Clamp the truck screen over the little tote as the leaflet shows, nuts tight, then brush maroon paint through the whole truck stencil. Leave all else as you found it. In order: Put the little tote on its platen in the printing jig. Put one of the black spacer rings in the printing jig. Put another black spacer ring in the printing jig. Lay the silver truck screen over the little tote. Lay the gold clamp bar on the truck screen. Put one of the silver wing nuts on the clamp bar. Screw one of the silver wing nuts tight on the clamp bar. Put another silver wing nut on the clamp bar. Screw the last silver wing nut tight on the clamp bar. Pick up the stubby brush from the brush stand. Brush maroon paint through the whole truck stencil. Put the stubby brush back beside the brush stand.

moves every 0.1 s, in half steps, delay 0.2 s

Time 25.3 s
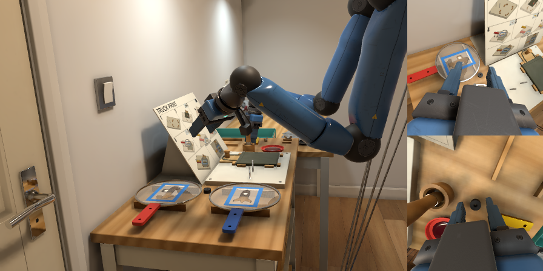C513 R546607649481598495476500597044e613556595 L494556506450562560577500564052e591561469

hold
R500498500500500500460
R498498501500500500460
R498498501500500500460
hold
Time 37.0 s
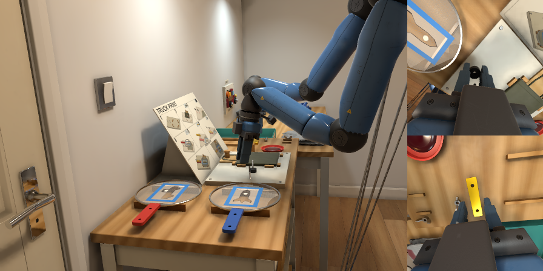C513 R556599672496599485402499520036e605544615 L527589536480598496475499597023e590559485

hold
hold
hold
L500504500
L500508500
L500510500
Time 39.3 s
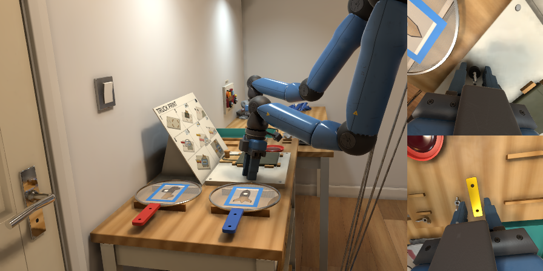C513 R556599671496599485402499520036e605545615 L530605537481598495475500597044e595561482

L488474489499512498500
L468466476495526496500
L444470459491546494500
R500500500 L426476447491558491500
L420480442491562491500
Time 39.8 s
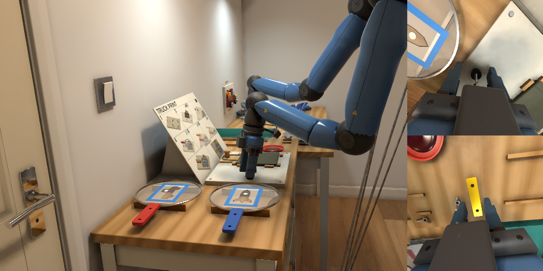C513 R556599671496599485402499520036e605545615 L526599533482598495490503599054e591560482

L420482442491564491500
L421486440491566491500
L420492439493566493500
L421498440493566493500
L420500442494566495500
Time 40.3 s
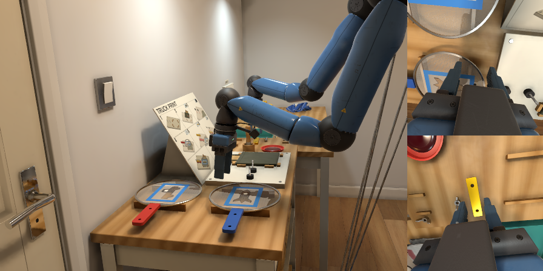C513 R556599672496599485402499520036e605545615 L504595517489599497549508587054e577556483

L420502442495566493500
L419500440495566493500
L419498440497566495500
L420496442498568494500
L420494442498568494500
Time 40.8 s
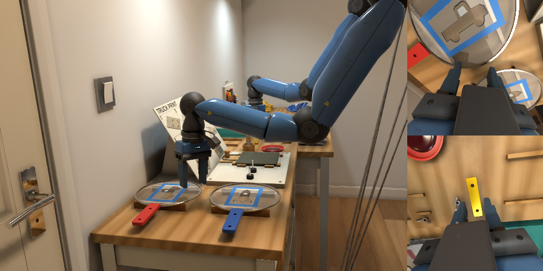C513 R556599672496599485402499520036e605545615 L481595500494600498591506541054e559548480

L420492442499566496500
L424492444499562496500
L439500455500550497500
L464514474500532500500
L485518489500516500500
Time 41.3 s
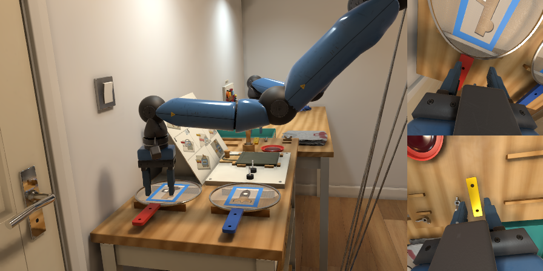C513 R556599672496599485402499520036e605545615 L462594486499600500599501487054e541534476

hold
L500500500
hold
hold
L500522503
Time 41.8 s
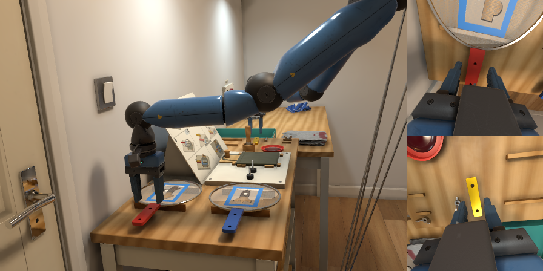C513 R556599672496599485402499520036e605545615 L457597482500600500596500472054e535527475

L501544504
L502544503
L501534502
L500518500
L500506500
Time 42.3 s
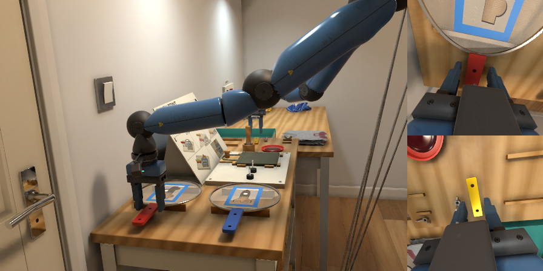C513 R556599672496599485402499520036e605545615 L457605483500600500596500472054e533524475

hold
L500498500500500500460
L502498499500500500460
L502500499500500500460
L500500500500500500460
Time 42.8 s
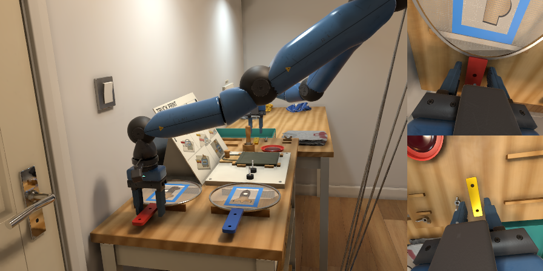C513 R556599672496599485402499520036e605544615 L457606483500600500596500472054e532523475

L500498500500500500463
L500498500
hold
hold
hold
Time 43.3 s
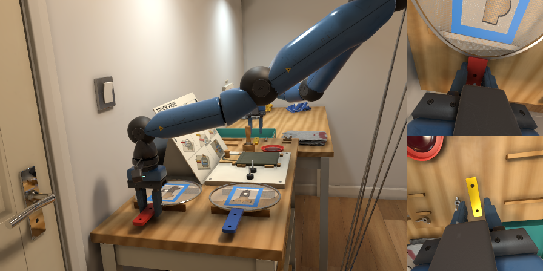C513 R556599672496599485402499520036e605545615 L457606483500600500596500472032e532523475

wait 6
L503474498500502500500
L509452496501504502500
L525452490504506502500
L541460486505510504500
L552464483505512504500
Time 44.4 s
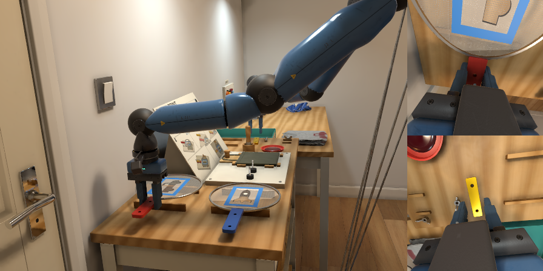C513 R556599672496599485402500520036e605544615 L458600482499600500595501470032e536528475

L569474490508514504500
L588486504509516506500
L589492533507510507500
L581494563503502505500
L573494579502498503500
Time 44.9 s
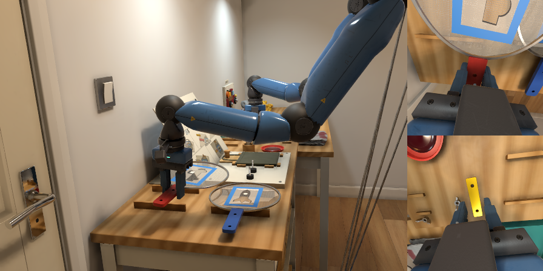C513 R556599671496599485402499520036e605544615 L478592482493599508591510459032e561550472

L566496583502496503500
L564496584502496503500
L566494583501496502500
L566494580503494500500
L566496580502494499500
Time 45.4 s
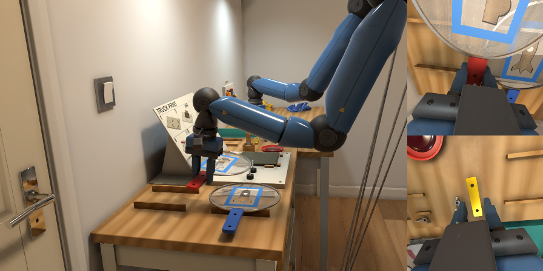C513 R556599672496599485402499520036e605544615 L497591505489599508591513462032e576556478

L566498580499496498500
L566498583498496497500
L566498583498494494500
L566500580497494492500
L568502579496496491500
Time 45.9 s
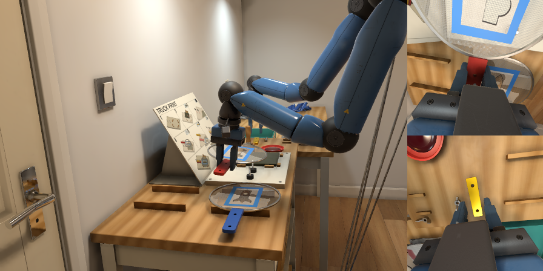C513 R556599672496599485402499520036e605544615 L515590527490599506594511467032e584558483

L568502579496496491500
L567500578496496491500
L562502574496496491500
L544514552497496492500
L524526527
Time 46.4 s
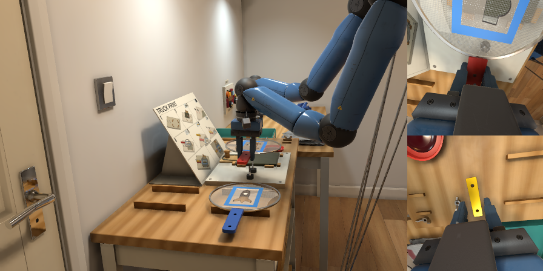C513 R556599672496599485402499520036e605545615 L533591549498600500596502471032e585556492

L507518510500500497500
L501506502
hold
hold
L500502500502500499500
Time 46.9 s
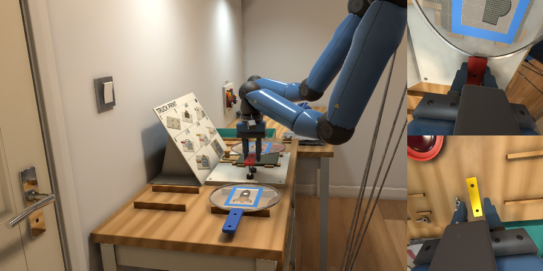C513 R556599671496599485402499520036e605545615 L536595553500600499596500471032e586556494

L500508500
L500510500
L500514500
L500526500
L500534500
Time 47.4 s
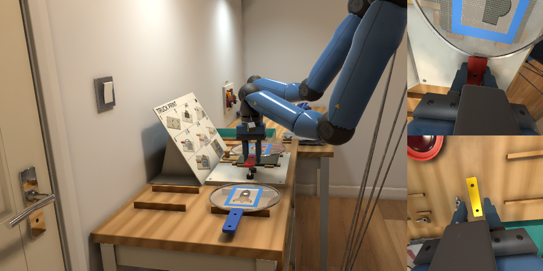C513 R556599672496599485402499520036e605545615 L536597553501600500596499471032e586556493

L502532499
L502524499
L502512499
L500502500
hold
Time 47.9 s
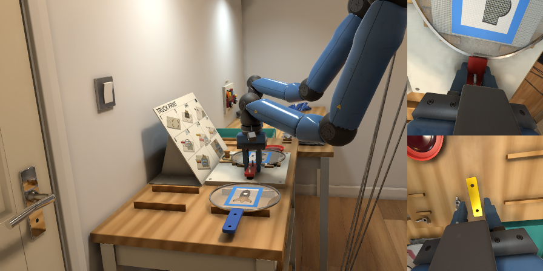C513 R556599672496599485402499520036e605544615 L536604553500600500596500471032e587557492

hold
L500502500502500499522
hold
hold
hold
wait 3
